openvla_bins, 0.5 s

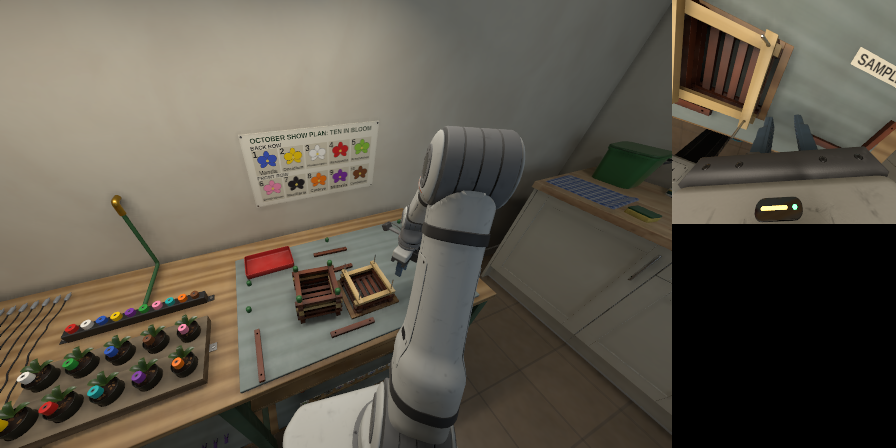R 228 159 785, -1 78 62, 65 -47 60, 29. Camera 726, 0 -79 -62

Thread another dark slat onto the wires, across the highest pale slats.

166 137 131 128 70 82 67
